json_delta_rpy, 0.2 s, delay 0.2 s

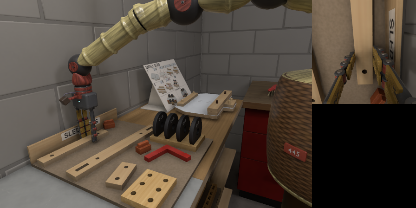R 716 -468 40, 0 0 -100, 59 -81 0, 39. Base. Camera 707 321 390, -32 -90 -29, -94 34 -3

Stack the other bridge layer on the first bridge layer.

{"arm": {"position": {"x": -21.3, "y": -5.7, "z": 31.7}, "rotation": {"roll": -0.1, "pitch": 0.0, "yaw": 0.3}, "grip": 0.00}}
